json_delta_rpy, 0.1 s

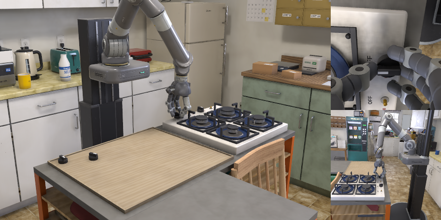R 399 134 77, -9 1 -100, -100 1 9, 30, tips 0 -24 176, 30 10 176, 0 30 179, -30 13 175. Base. Camera 1625 -1164 645, -68 67 -30, 70 71 0

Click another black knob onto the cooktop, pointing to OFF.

{"arm": {"grip": 0.10}}
